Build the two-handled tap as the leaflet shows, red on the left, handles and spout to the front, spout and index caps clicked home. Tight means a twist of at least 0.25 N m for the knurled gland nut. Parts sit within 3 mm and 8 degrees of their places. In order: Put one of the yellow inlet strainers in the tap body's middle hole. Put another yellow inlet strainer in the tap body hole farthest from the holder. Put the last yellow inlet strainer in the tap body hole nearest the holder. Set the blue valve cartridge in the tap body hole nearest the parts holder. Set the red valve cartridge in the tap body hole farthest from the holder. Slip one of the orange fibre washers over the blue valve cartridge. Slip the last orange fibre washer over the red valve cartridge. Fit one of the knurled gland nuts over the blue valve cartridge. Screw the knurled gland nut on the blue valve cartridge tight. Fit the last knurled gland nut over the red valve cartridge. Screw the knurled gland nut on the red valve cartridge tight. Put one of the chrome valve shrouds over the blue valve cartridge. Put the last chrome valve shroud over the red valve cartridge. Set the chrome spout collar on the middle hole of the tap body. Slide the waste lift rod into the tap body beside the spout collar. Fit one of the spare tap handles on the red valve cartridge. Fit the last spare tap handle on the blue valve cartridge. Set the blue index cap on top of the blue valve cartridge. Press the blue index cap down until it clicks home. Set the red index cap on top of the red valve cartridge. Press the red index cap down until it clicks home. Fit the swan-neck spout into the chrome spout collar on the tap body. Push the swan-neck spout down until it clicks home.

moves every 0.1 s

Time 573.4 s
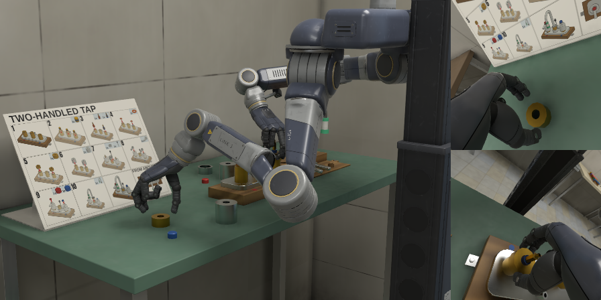C512 R537596700501600500560500420037t515520624i525573625m505573625r491540558l479540553e592538742 L460610609500600500598500482058t515490624i524417625m507416625r490460566l479461559e533583546

R501500500500553500500
R501499500500544501500r499501499l500501499e545507509
R501499499500530501500
R501500499500521500500
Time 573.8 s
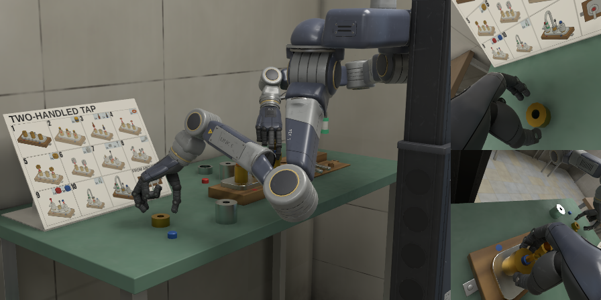C512 R537596700500600500489500401037t515520624i525573625m505573625r490541557l478541551e610541746 L460609609500600500598500482058t515490624i524417625m507416625r490460566l479461559e533583546

R501499500500518500500i497485497r500502499
R501499499500517500500e514499501
R501500499500517500500
R501500500500524500500e519494501
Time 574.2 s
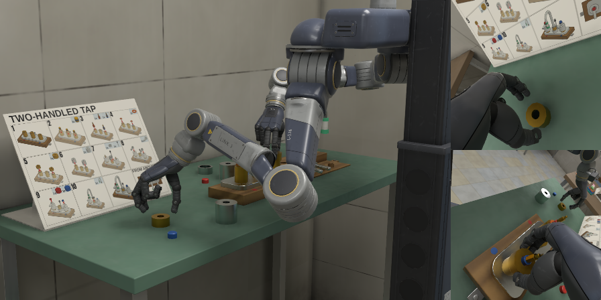C512 R537596700501600499462500407037t515520624i524573625m505572625r490543556l478542551e617542747 L460610609500600500598500482058t515490624i524417625m507416625r490460566l479461559e533583546

R501500500501536500500
R501500500501539500500
R501499500500527500500e516487501
R501500500500516500500
